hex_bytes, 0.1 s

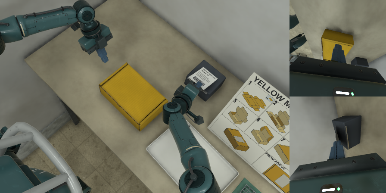R 231 950 487, 55 42 72, -31 90 -30, 0. L -124 927 584, 25 93 -27, 72 0 70, 0. Base. Camera 1072, 3 91 42, 100 -3 0

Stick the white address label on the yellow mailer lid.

7CE743782800800800FFF800800800800800800FFF800800800
